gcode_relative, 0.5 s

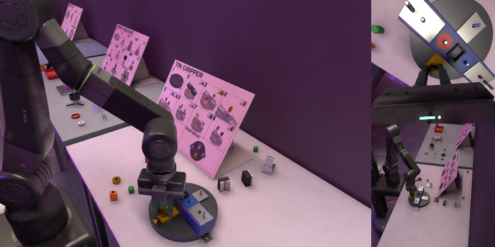R 321 -266 48, 0 0 -100, 70 -72 0, 24. Base. Camera 59 -695 613, 53 68 -51, 79 -61 0

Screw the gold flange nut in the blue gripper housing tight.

G91 G1 X-0.3 Y0.3 Z-0.1 A-0.2 B0.2 C-57.4 S0.3
